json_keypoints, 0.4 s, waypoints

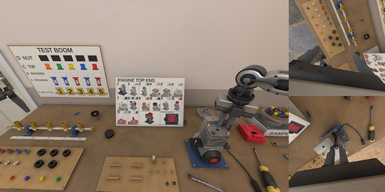R 384 -381 198, 0 0 -100, -55 -83 0, 15. L 410 361 312, 27 11 -96, 66 -74 10, 110. Base. Camera 128 -14 542, 82 -13 -55, -16 -99 0
{"right": {"points": [384.2, -381.5, 318.4, 394.0, -366.8, 198.4, 374.7, -396.1, 198.4]}, "left": {"points": [377.1, 348.3, 426.3, 452.9, 313.1, 318.5, 367.2, 409.9, 304.9]}, "base": [0.0, 0.0, 0.000]}

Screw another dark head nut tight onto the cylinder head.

{"right": {"points": [383.3, -387.4, 318.5, 378.6, -370.3, 198.5, 388.1, -404.3, 198.5]}, "left": {"points": [377.1, 348.3, 426.3, 452.9, 313.0, 318.4, 367.2, 409.9, 304.9]}, "base": [-0.2, 0.0, 0.000]}
